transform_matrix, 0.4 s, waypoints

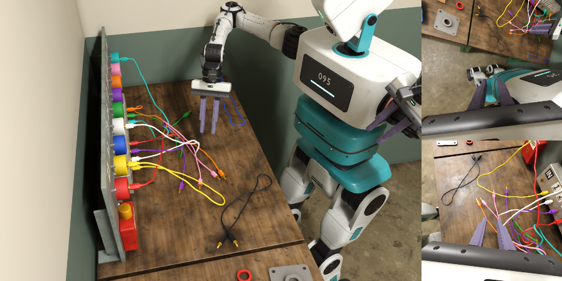R 403 -235 123, 29 34 -90, 77 -64 0, 28. L 164 221 339, 3 -41 -91, 4 -91 41, 28. Base. Camera 896 660 953, -37 -66 -65, -87 49 0
right matrix: 0.574 0.768 0.286 0.403 0.689 -0.641 0.339 -0.235 0.443 0.002 -0.896 0.123; gripper: 0.028
left matrix: 0.999 0.037 0.035 0.164 0.048 -0.912 -0.407 0.221 0.017 0.408 -0.913 0.339; gripper: 0.028
base: 0.000 0.000 0.000

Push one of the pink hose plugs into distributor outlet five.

right matrix: 0.492 0.830 0.263 0.464 0.736 -0.558 0.384 -0.166 0.466 0.005 -0.885 0.061
left matrix: 0.999 0.037 0.034 0.164 0.048 -0.912 -0.408 0.221 0.016 0.409 -0.912 0.339; gripper: 0.029
